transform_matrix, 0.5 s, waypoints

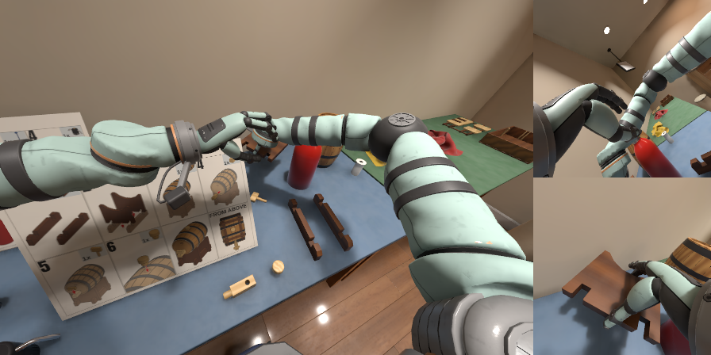R 719 -276 108, 43 19 -88, 52 -85 8, 81, tips 6 -1 105, 21 112 91, 3 101 102. L 441 -157 307, 5 -80 -59, -5 59 -80, 37, tips 13 -14 105, 18 -63 105, 4 -65 105. Base. Head -24 32. Camera 193 -37 491, 64 -34 -69, -40 -91 9
right matrix: 0.733 0.525 0.433 0.719 0.496 -0.848 0.188 -0.276 0.466 0.077 -0.881 0.108; gripper: 0.081; thumb: 0.006 -0.001 0.105; index: 0.021 0.112 0.091; middle: 0.003 0.101 0.102
left matrix: -0.998 -0.053 0.046 0.441 -0.068 0.592 -0.803 -0.157 0.016 -0.804 -0.594 0.307; gripper: 0.037; thumb: 0.013 -0.014 0.105; index: 0.018 -0.063 0.105; middle: 0.004 -0.065 0.105
base: 0.000 0.000 0.000
head: -0.418 0.553

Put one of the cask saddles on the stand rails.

right matrix: 0.465 0.779 0.420 0.702 0.754 -0.597 0.273 -0.270 0.464 0.190 -0.865 0.139; gripper: 0.079; thumb: 0.006 0.018 0.107; index: 0.021 0.111 0.091; middle: 0.004 0.079 0.106
left matrix: -0.907 -0.403 0.125 0.460 -0.318 0.460 -0.829 -0.183 0.276 -0.791 -0.545 0.362; gripper: 0.040; thumb: 0.013 -0.013 0.105; index: 0.018 -0.065 0.105; middle: 0.004 -0.066 0.105
